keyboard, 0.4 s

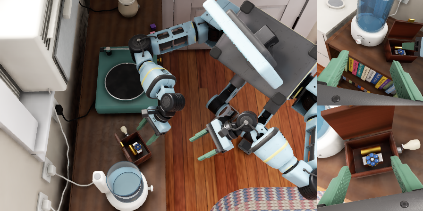R -89 1283 503, -55 77 -33, -52 -1 85, 66. L 113 1187 410, -81 50 -31, -35 0 94, 68. Camera 1406, -2 90 44, 100 2 0

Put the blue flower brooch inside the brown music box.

R> d18 r38 w10 z4
